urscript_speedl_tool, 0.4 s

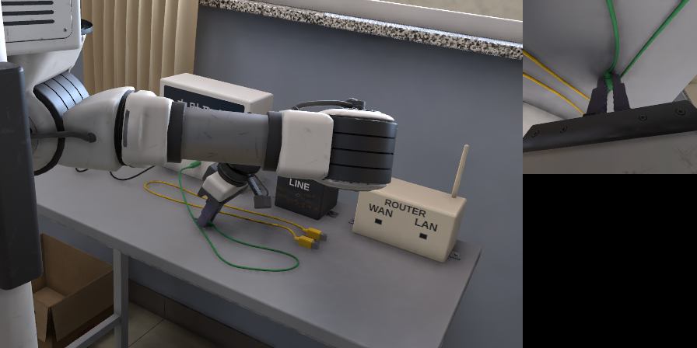R -60 515 963, -37 91 21, -48 0 -88, 10. Camera 531, 4 39 92, 100 -10 0

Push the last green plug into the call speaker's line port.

speedl(in_tool([-0.018, -0.004, -0.049, 0.07, 0.00, 0.16]), a=5)
rq_move(255)
